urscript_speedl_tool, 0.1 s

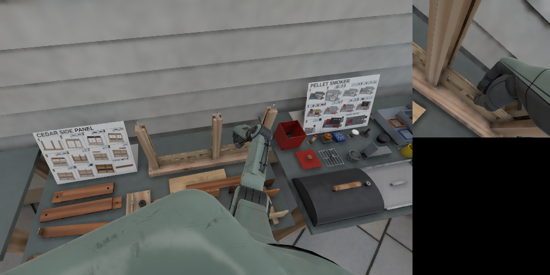R 170 889 607, -3 100 -1, -29 0 96, 3, tips 19 42 149, 27 65 150, 5 65 149, -16 61 145. Base. Head 63 54. Camera 1696, 0 81 59, 100 0 0

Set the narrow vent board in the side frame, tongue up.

speedl(in_tool([-0.001, 0.000, 0.048, 0.00, 0.00, 0.00]), a=5)
rq_move(255)
set_thumb([0.000, 0.000, 0.000])
set_index([0.000, 0.000, 0.000])
set_middle([0.000, 0.000, 0.000])
set_ring([0.000, 0.000, 0.000])
set_base([0.000, 0.000, 0.00])
set_head([0.00, 0.00])
